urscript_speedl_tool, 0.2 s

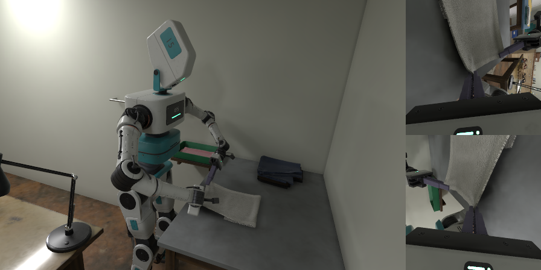R 10 720 1048, 1 63 78, -17 77 -62, 3. L 75 721 1248, -34 67 -66, -28 -74 -61, 3. Base. Camera 751, 2 32 95, 100 -6 0

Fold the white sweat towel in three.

speedl(in_tool([0.000, 0.001, 0.001, 0.00, 0.00, 0.00]), a=5) # right
rq_move(213) # right
speedl(in_tool([-0.001, 0.002, 0.004, 0.00, 0.00, 0.00]), a=5) # left
rq_move(213) # left
set_base([0.000, 0.000, 0.00])
